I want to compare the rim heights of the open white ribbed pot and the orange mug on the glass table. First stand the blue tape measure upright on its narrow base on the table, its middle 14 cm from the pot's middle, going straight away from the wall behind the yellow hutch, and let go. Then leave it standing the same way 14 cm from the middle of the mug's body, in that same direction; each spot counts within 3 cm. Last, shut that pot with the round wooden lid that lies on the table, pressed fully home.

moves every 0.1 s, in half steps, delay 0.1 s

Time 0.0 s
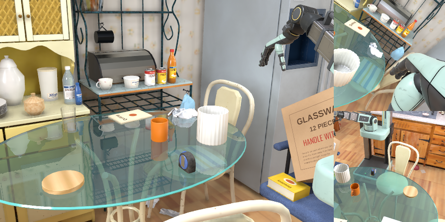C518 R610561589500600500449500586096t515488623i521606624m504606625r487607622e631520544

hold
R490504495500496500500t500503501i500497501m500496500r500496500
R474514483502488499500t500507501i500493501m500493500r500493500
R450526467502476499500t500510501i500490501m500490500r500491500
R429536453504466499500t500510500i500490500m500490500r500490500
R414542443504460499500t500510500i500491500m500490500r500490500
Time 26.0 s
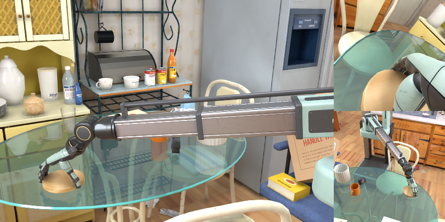C518 R412647495498600496404499529096t514475616i521612620m504618619r488619614e465592487

R501466502
R501474502
hold
hold
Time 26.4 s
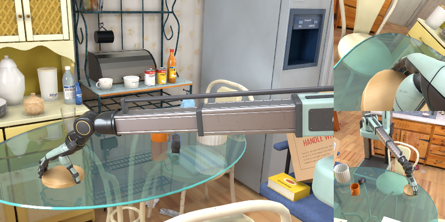C518 R412642495498600496404499529096t515475616i521612620m504618619r487619614e465588487

hold
R508482506500502500500
R519464513t499519507i499488504r500494503
R530444522500506500500
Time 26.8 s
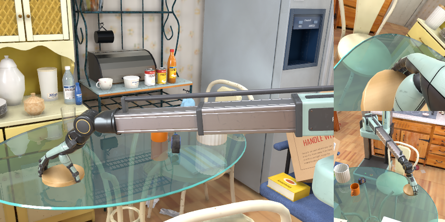C518 R413640495498600496405499530096t515475616i521612620m504618619r487619614e465586487

R541430531498508501500
R552418541500510500500
R566412551500510500500
R577412560500512500500t498518506i499490503m501491502r500494503
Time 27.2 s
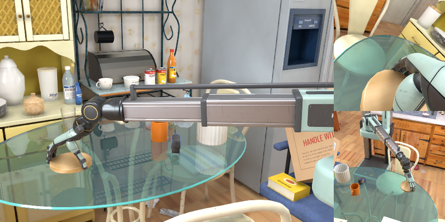C518 R419630500498600496406499534096t516475616i521612620m504618619r487618615e470578490

R587416567500514500500
R594428574500514500500t497517505r501493503
R599438579500514500500r501492503
R604452581500512500500
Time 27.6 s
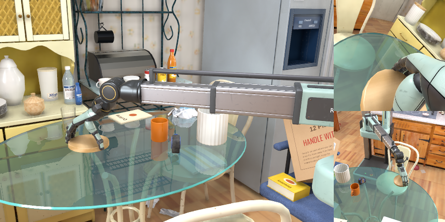C518 R433616511497600496409499541096t517476617i521613620m504618619r487619615e483566497

R607462582500512500500i499488504
R609474584500512500500
R609480584499514498500t494516506i499487504m501489503
R612484585499514498500
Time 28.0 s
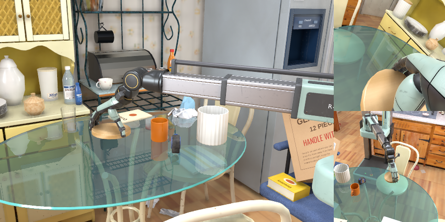C518 R451611524497600496412499547096t517476617i521613620m504618619r487619615e500561506

R612486587501512498500
R612488587502512499500
R610488586502512499500
R610488586500512500500t499517506i500489504
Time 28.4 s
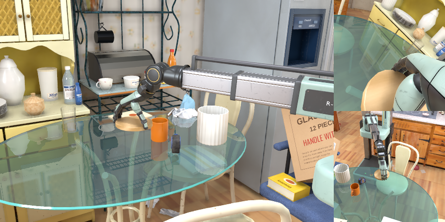C518 R472608540497600497416499555096t514475616i521612620m504618619r487618615e520559518

R610488586500512500500
R612488587500512500500
R612488587500512500500t498516505i499490503m501491502
R612488585500512500500
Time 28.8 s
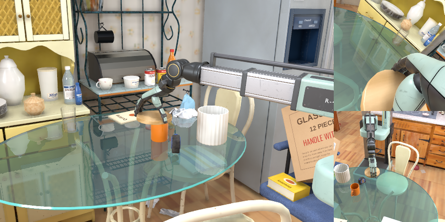C518 R488607553496600497420499560096t515475617i522612620m504618619r488618615e533558526

R610488586499512498500t497514505i499490503
R610488586501512498500
R610488586501514498500
R612490585502514499500
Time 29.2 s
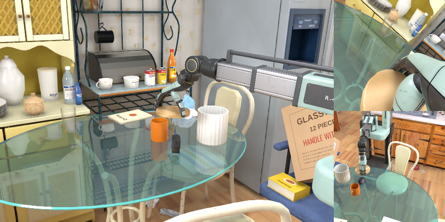C518 R508605569497600497425500566096t516475617i521612620m504618619r487618615e552556538

R612490585500514500500
R612490585500512500500
R610492586500512500500
R607498582502512499500
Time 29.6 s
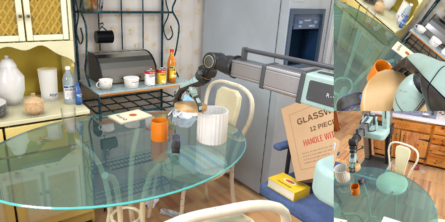C518 R525604581496600497429499571096t516475617i521612620m504618619r487618615e563555545

R601504578501512498500
R587510567501510498500
R574512559499508498500
R558514545500506500500t495515505
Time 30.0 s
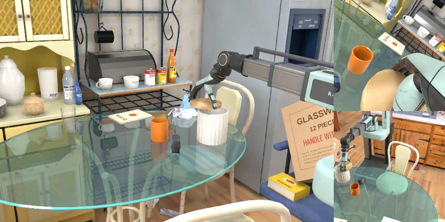C518 R542605594496600497434499575096t516475617i521612620m504618619r487618615e579556557

R544512535500506500500
R527508521
hold
R503498503
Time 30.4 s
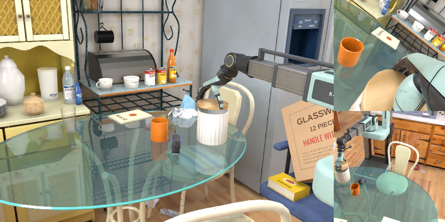C518 R548607599496600497436499577096t515475617i521612620m504618619r487619615e583557560

hold
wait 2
R501508498503500497500
R501518498505500496500t497514505i499489504m501490503r500491504
R501524498
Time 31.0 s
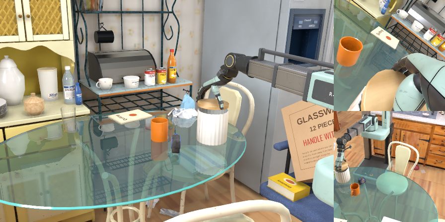C518 R548607599497600498436499577096t515475617i521612620m504618619r487619615e583557560

R501522498
R502520499
R502518499t497513504i499490503r501490504
R501516502t497512504m501491502
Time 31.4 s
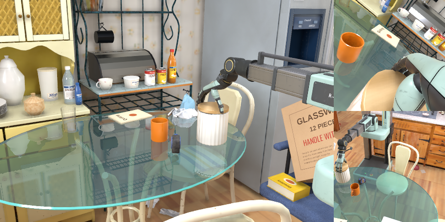C518 R548611598498600500436499577096t515475617i521612620m504618619r487618615e583561558

R501518502t497511504i499491503
R501522502499500498500
R501526502t496511504i499490503
Rt500517506i499488504m500491503r500494502
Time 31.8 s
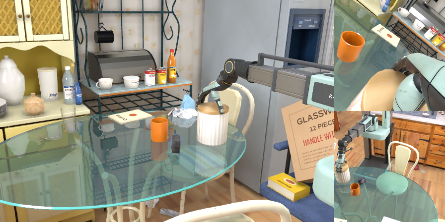C518 R549612598498600500436499577096t516475617i521613620m504618619r488619615e583562559

R501524502
Rt499519506i499487504m500490503
Rr500495502
hold
Rt499519507m500489503
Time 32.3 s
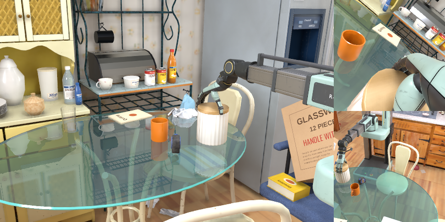C518 R549613598499600500436499577096t518476616i522613620m504619619r487620614e583562559

Rt499520507i499486505
Rt499521507i499485505m500488503
R499516502
R499510502
R499502502m500489503
R501496502
R501494502
R501494502
hold
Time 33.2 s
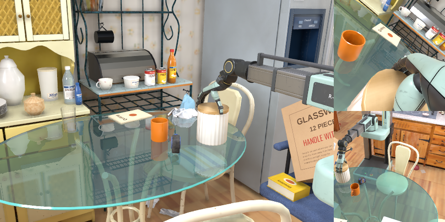C518 R548612598499600500436500577096t518476616i522613620m504618619r487619615e583562559

hold
R501498502t498520507i499487504
R501500502t499515506i499490503m500492502r501496501
Rt499505502i500497501m500497501r500499500
R500500500t499500500i500501500m500501500r500501500
Rt500500499m500501499r500501500
Rt499499499i500500499r500501499
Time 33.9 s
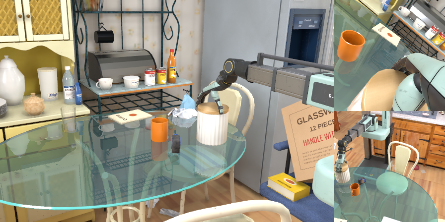C518 R548612598499600499436500577096t518475616i522615619m504620618r487621614e583562559

Rt500499499m500500499
Rt497497498i500502498m500503498r500503497
Rt496493494i500509493m500506494r500506495
Rt496491490i499513490m500508492r500508493
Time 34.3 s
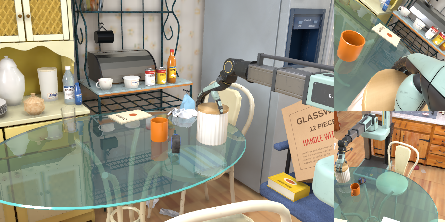C518 R548612598499600500436499577096t518473615i522615618m504621617r487622613e583562559

Rt499495494i499509493m500505495r500505496
Rt501499499
Ri500501500
R501498502
R501482502
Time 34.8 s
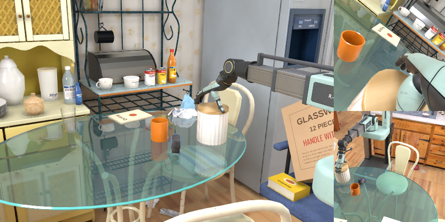C518 R548612598498600500436499577096t516466608i521627609m504628610r487629607e583562559

R502464499
R503438497
R510420491
R522410475
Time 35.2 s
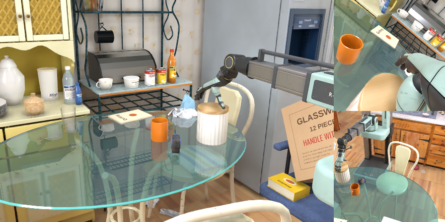C518 R549604598498600500436499577096t516466608i521627609m504628610r487629607e583555558

R534408460
R542416452
R540426452
R534444460
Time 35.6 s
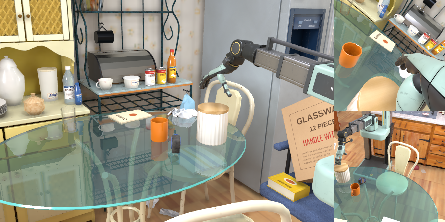C518 R555590591498600500436499577096t516466608i521627609m504628610r487629607e589543551

R527458471
R516474485
hold
R502496499
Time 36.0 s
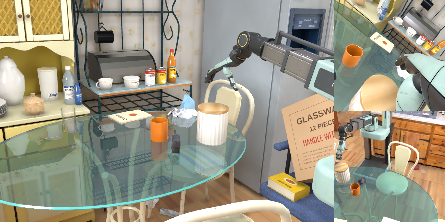C518 R558584587498600500436499577096t516466608i521627609m504628610r487629607e592539547

hold
hold
hold
hold
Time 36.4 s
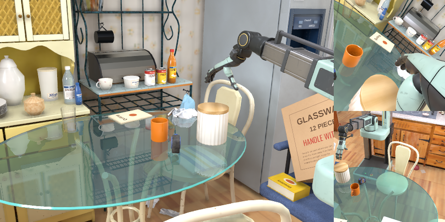C518 R558584587499600500436499577096t516466608i521627609m504628610r487629607e592539547

hold
hold
hold
hold
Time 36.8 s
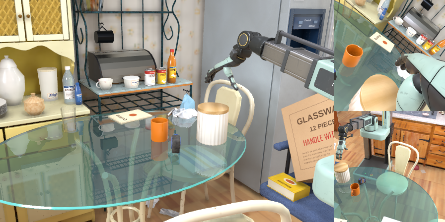C518 R558584587499600500436499577096t516466608i521627609m504628610r487629607e592539547

done
